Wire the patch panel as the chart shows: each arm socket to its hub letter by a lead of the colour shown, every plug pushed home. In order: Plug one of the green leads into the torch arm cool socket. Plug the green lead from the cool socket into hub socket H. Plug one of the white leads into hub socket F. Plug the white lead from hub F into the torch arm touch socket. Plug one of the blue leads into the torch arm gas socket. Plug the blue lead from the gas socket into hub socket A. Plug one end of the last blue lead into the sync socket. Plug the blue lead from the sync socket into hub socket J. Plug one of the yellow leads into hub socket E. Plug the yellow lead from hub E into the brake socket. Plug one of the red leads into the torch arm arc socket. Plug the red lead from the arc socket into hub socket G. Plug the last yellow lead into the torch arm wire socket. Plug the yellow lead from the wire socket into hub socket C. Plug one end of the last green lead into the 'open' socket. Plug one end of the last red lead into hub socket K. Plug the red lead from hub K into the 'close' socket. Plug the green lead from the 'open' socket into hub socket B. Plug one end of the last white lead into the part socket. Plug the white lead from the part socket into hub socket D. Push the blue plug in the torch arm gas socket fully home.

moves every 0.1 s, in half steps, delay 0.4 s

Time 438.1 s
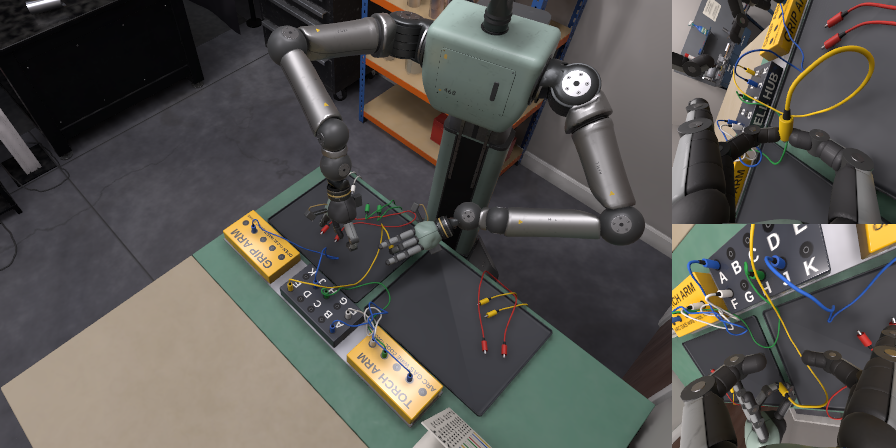C554 R503780442510593466444534576036t500472628i523603629m500526631r477602629e464688529 L531796443410537479515574565006t500514628i523412641m500490631r477412641e666747432

R579514513486424532500 L501500502t500491495i500502501m500518489r500502501
R571522513487434528500 Lt500492496i500500499m500515491r500501500
R557528512490446524500e528502459
R543524508493458519500e524500467 Li500495497r500502501
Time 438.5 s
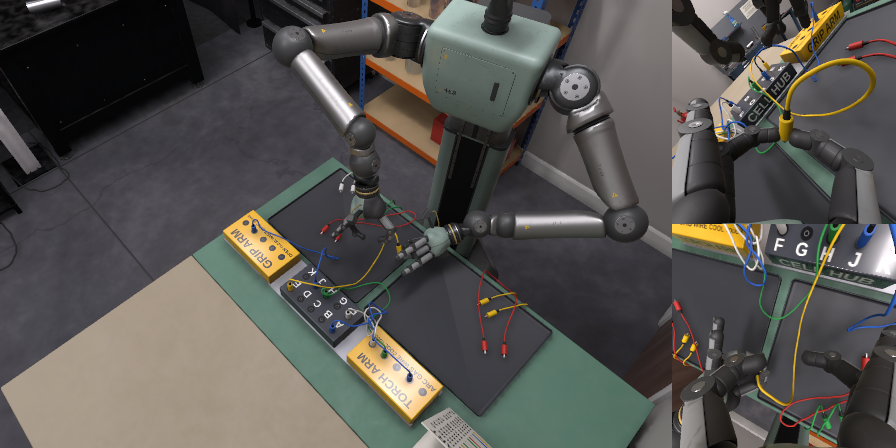C554 R521782444510592462405521525036t500472628i523603629m500526631r477602629e468685522 L535797442407527477499563578006t500514628i523413641m500490631r477412641e671751436

R527516507495472511500e518502478 Lr500504502
R513506505497488505500e506504491
Re500504498
Li500497498r500503501
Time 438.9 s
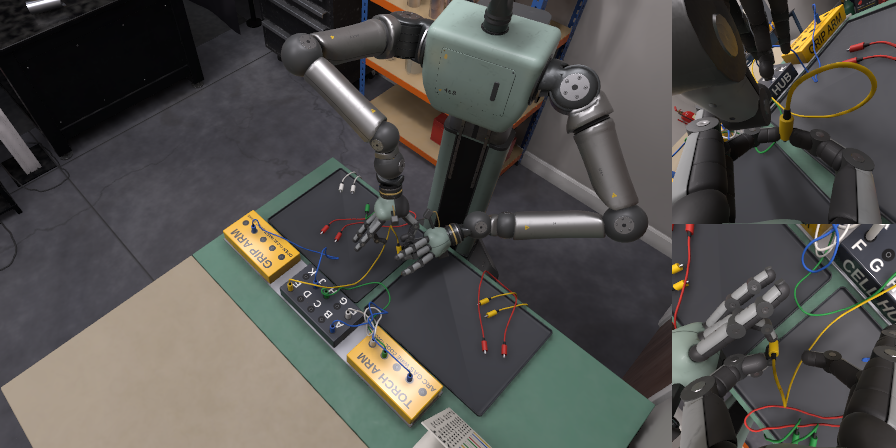C554 R534787446510591459402502482036t500472628i523603629m500526631r477602629e475685514 L535797442406527477499563577007t500514628i523417644m500490632r477414641e670752436

hold
Lr500503501
Lr500503501
R498500501 L500500502
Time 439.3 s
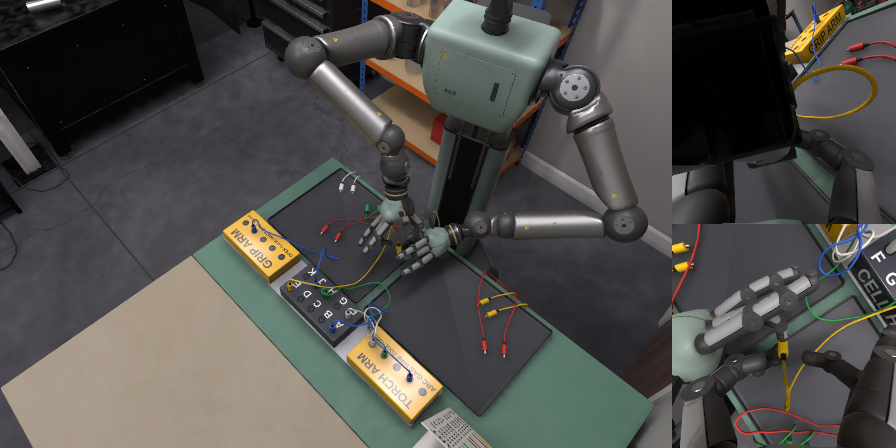C554 R536788446510591459403499476036t500472628i523603629m500526631r477602629e475685513 L535797442406527477499563577007t500514628i523414642m500490632r477418644e670752436

L497500503
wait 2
R500498502
hold
R500506500t500503501m500496500
